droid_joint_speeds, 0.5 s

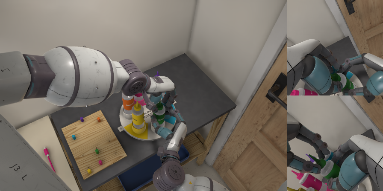R joints 25 6 -51 115 -66 -77 147, 610 67 936, 92 33 -20, 34 -94 -1, 39, tips 22 27 153, 34 88 155, 9 87 155. L joints 141 39 -140 117 96 -17 7, 621 68 995, -2 -1 -100, -48 88 0, 35, tips 21 -30 153, 34 -86 155, 9 -85 155. Torso joints 492. Base. Camera 129 215 1757, 58 -10 -81, -18 -98 -1

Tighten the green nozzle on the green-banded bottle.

[0.00, 0.00, 0.00, 0.01, 0.00, 0.00, 0.00, 0.79, -0.002, -0.003, 0.000, 0.000, 0.000, 0.000, 0.000, 0.000, 0.000, -0.24, 0.19, 0.37, 0.17, -1.16, -0.57, 1.51, 0.71, 0.000, 0.000, 0.000, 0.000, 0.000, 0.000, 0.000, 0.000, 0.000, -0.001, 0.000, 0.000, 0.000]
